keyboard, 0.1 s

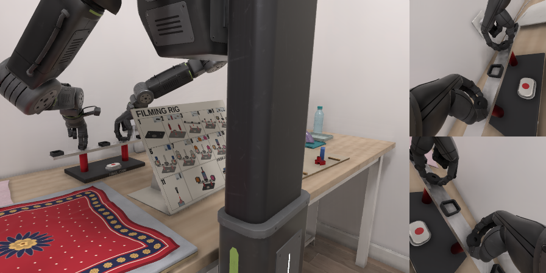R -322 246 1066, 2 100 -1, -92 2 38, 20, tips 10 22 104, 20 56 106, 5 54 105, -8 33 51, -18 33 46. L -432 244 933, -1 100 -2, 29 -1 -96, 22, tips 12 -23 104, 20 -57 105, 5 -57 106, -8 -34 49, -18 -33 45. Base. Camera 356, 0 22 98, 100 -1 0

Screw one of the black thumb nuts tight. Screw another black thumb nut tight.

R> e12 x15 ring 0 0 -1 little 0 1 -1 L> a1 e11 x15 ring 0 0 -1
